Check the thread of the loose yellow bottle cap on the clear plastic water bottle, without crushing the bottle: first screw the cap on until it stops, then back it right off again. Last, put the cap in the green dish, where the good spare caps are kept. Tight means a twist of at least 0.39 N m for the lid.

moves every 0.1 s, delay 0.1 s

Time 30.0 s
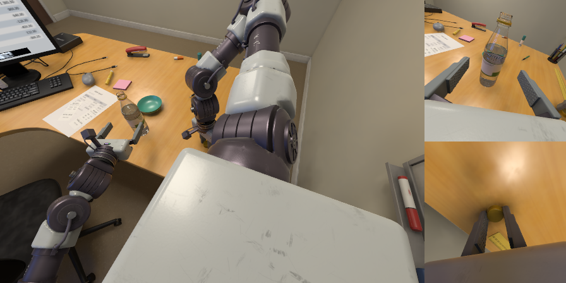C556 R492649341500600500428500569030e530537368 L420615343500521598600500500104e411608210

hold
R500491499
R498483499
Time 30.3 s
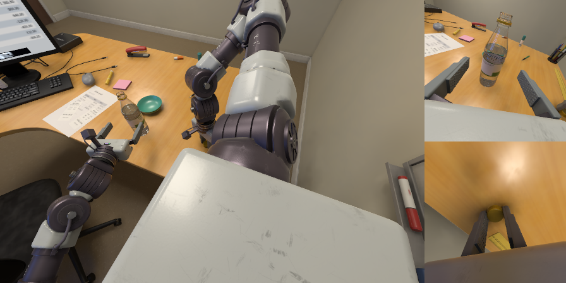C556 R492649341500600500428500569030e530537368 L420615343500521598600500500104e411608210

R491472501500499500500
R483464503500498499500
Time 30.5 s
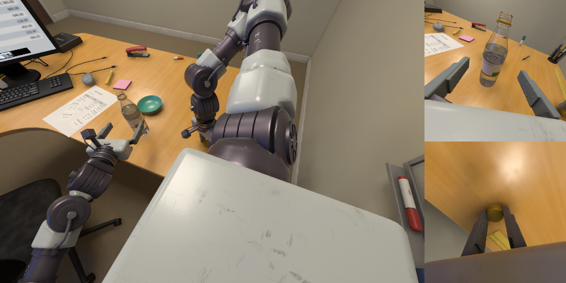C556 R492646341499600500428499569030e530535368 L420615343500521598600500500104e411608210

R469459507500497500500
R459457510500496500500
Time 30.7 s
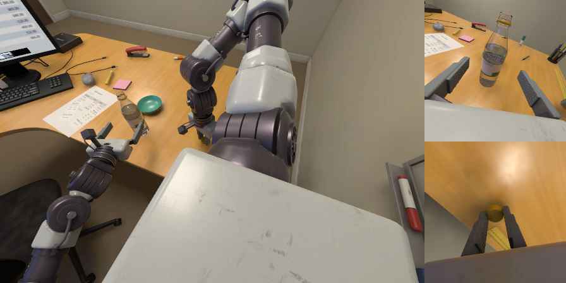C556 R489640342500600500427500569030e528529367 L420615343500521598600500500104e411608210

R452457512500496500500
R451456512500495500500
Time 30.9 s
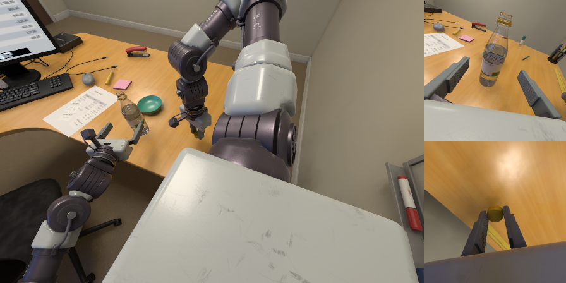C556 R482632344500600500426500567030e523520365 L420615343500521598600500500104e411608210

R451457511500495500500
R451456511500495501500
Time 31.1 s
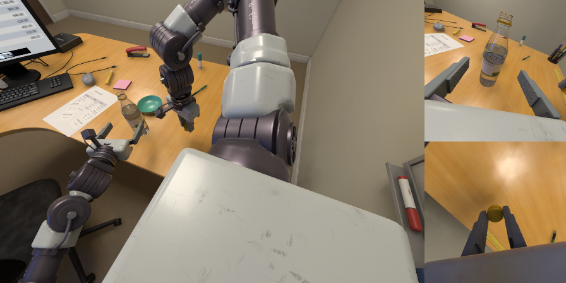C556 R472624347500600501424500565030e516512362 L420615343500521598600500500104e412608210

R450456511500496500500
R451456511500496500500
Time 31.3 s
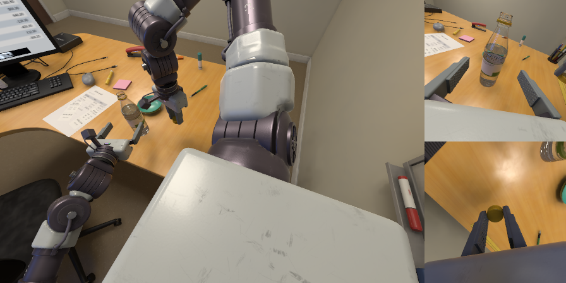C556 R463615349500600500421500562030e511506358 L420615343500521598600500500104e412608210

R450456512500495500500e468481483
R451458512500495501500e470492489
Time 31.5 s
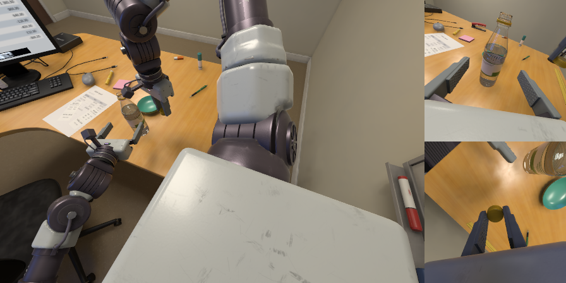C556 R453607351501600500420500560030e505500354 L420615343500521598600500500104e412608210

R450462512500494501500e466501494
R451469512500493500500e460507494
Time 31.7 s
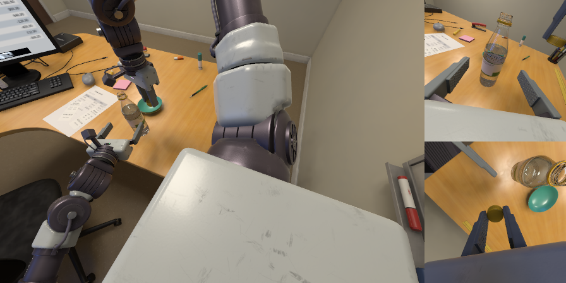C556 R444599354500600500418500557030e499498352 L420615343500521598600500500104e412608210

R452480511500492500500e456510493 L500501500
R457491510500491500500e457509489 L499504501
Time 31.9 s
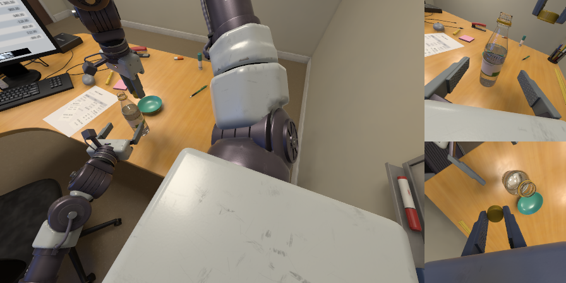C556 R434593356500600500415500553030e492499350 L420615343500521598600500500104e412608210

R468499507501492500500e465507489
R479500505501494501500
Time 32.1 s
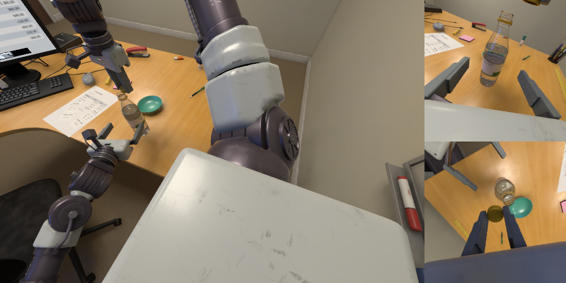C556 R425590358500600499412501548030e484501348 L420616344500521598600500500104e412609210

R490500502501497501500 L501498499
hold
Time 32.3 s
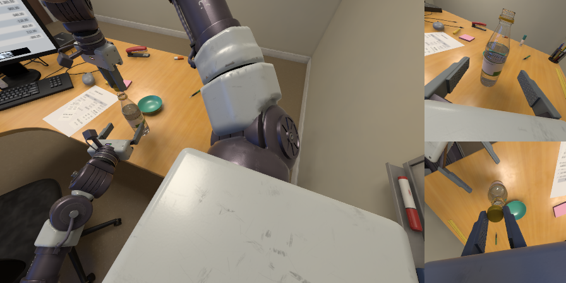C556 R421591359501600500410501544030e480501346 L420616344500521598600500500104e413609211

hold
hold
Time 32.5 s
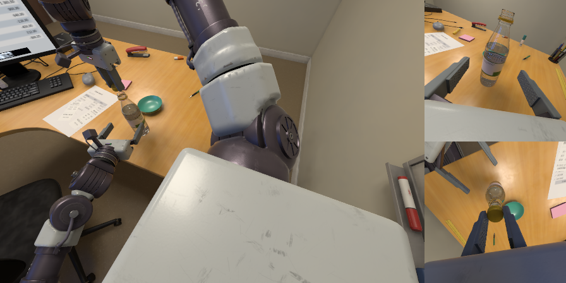C556 R419591360500600500410500543030e479501346 L420616344500521598600500500104e412609211

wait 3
L501498497
hold
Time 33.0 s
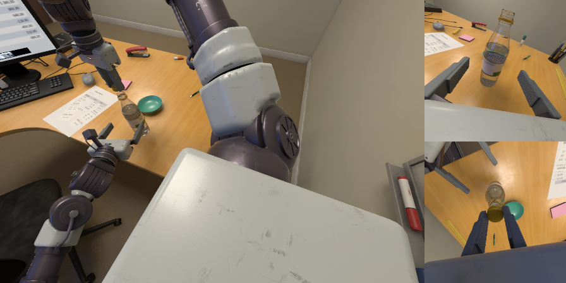C556 R419591360500600500410500543030e479501346 L420616344500521598600500500104e412609211

hold
hold
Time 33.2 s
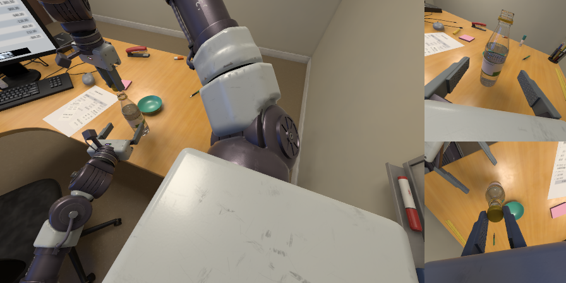C556 R419591360500600500410500543030e479501346 L420616344500521598600500500104e412609210

R501503498 L501500505500500501480
R500507498 L501502512
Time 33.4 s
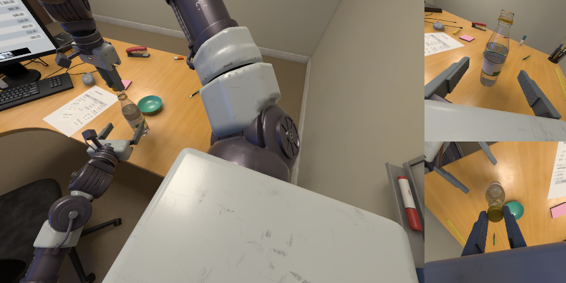C556 R419591360500600500410500543030e479502346 L420616344500521598600500500103e412608211

R500507498 L501504522
L500505528
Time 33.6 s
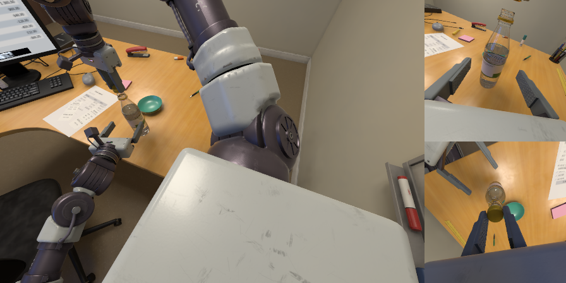C556 R419593360500600500410500543030e479502347 L420616347500521598600500500092e413608213

L500506533
L500506534
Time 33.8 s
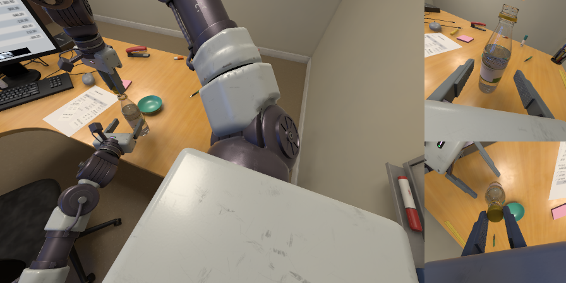C556 R419593360500600500410500543030e479502347 L420618353500521598600500500084e415607217

L500506533
L500505530
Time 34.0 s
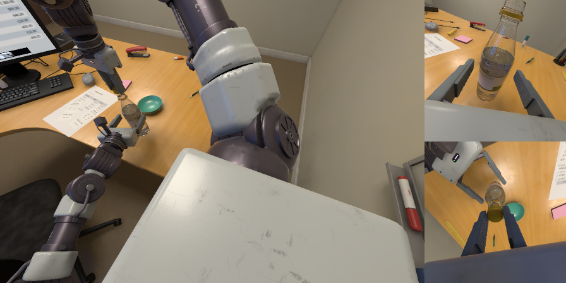C556 R419593360500600500410500543030e479502347 L419619360500521598600500500084e417606224

L500504524
L500502516500499500473
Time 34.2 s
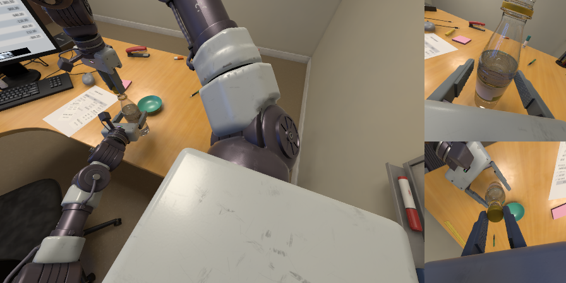C556 R419593359500600500410500543030e479502347 L419621366500521598600500500084e420603230

L500500507
L501500502500500500500
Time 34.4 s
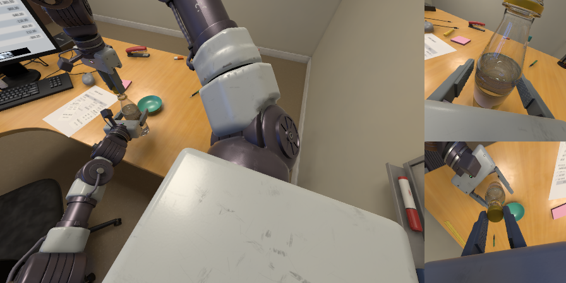C556 R419593359500600500410500543030e478502346 L419621368499521598600500501082e422602234

L501499499
hold
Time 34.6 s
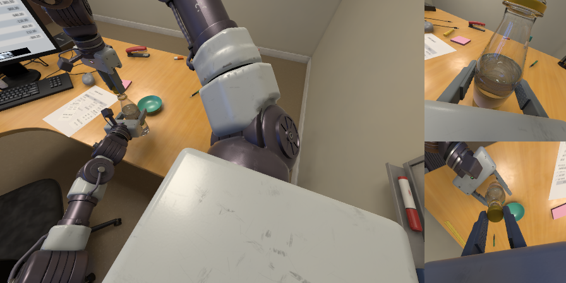C556 R419593359500600500410500543030e478502347 L419621369500521598600500500066e422602235

hold
hold
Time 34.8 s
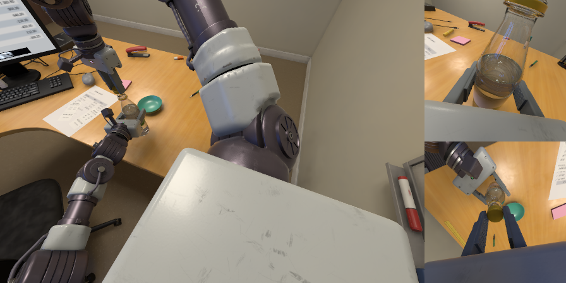C556 R419593359500600500410500543030e479502347 L419621369500521598600500500061e422601235

L501499498500500500495
hold
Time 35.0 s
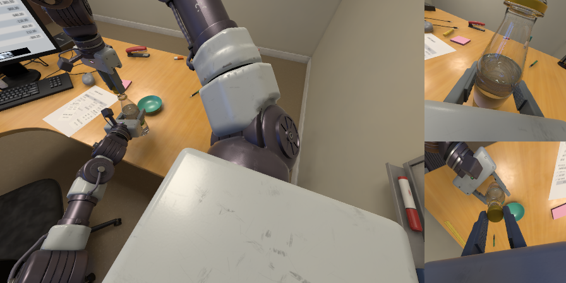C556 R419593359500600500410500543030e478502346 L419621369500521598600500500060e422601235

hold
hold
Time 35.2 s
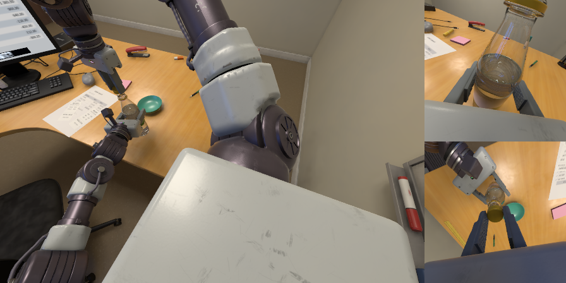C556 R419593359500600500410500543030e479502346 L419621369500521598600500500060e422601235

hold
R502502499
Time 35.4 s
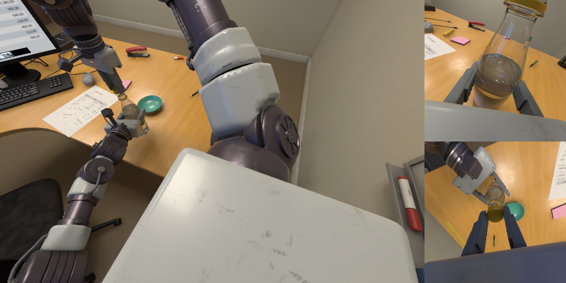C556 R419593359500600500410500543030e479502347 L419621369500521598600500500060e422601235

R502504499
R502506499
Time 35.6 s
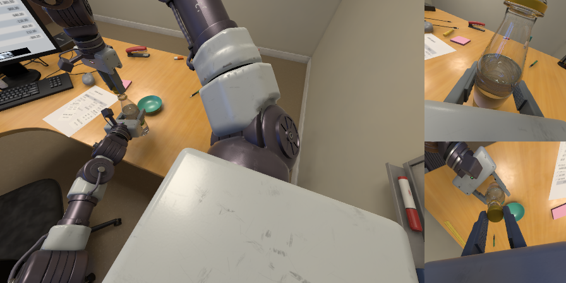C556 R419594360500600500410500543030e479502347 L419621369500521598600500500060e422601235

R501505498
R501504498
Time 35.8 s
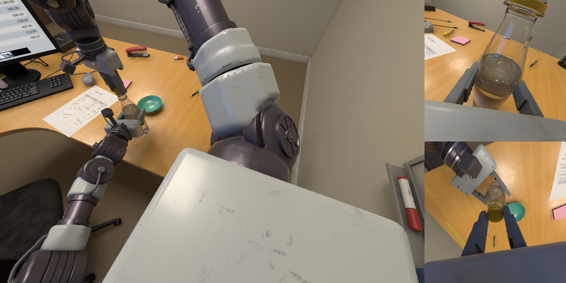C556 R420595360500600500410500543030e479503347 L419621369500521598600500500060e422601235

R501503498
R501503498
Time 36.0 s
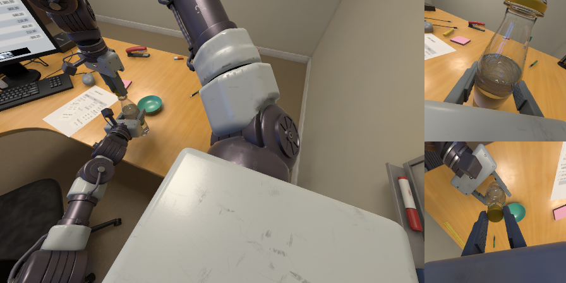C556 R420596360500600500410500543030e479504347 L419621369500521598600500500060e422601235

R501503498
hold
